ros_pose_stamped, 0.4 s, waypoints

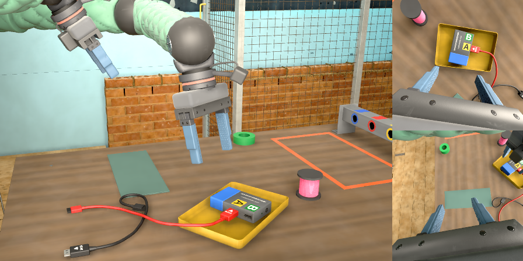R 726 -59 237, 36 37 -86, 72 -70 0, 61. L 988 -131 108, 23 -8 -97, -35 -94 0, 82. Camera 1228 -874 403, -33 89 -31, 94 34 0
right_pose: {position: {x: 0.7261, y: -0.0590, z: 0.2367}, orientation: {x: -0.888, y: -0.375, z: -0.246, w: 0.102}}
right_gripper: {position: 0.0607}
left_pose: {position: {x: 0.9875, y: -0.1315, z: 0.1079}, orientation: {x: 0.977, y: -0.176, z: 0.121, w: 0.020}}
left_gripper: {position: 0.0816}

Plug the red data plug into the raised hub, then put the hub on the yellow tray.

right_pose: {position: {x: 0.7268, y: -0.0592, z: 0.2367}, orientation: {x: -0.888, y: -0.375, z: -0.246, w: 0.102}}
left_pose: {position: {x: 0.9768, y: -0.1270, z: 0.1292}, orientation: {x: 0.977, y: -0.176, z: 0.117, w: 0.021}}
left_gripper: {position: 0.0846}
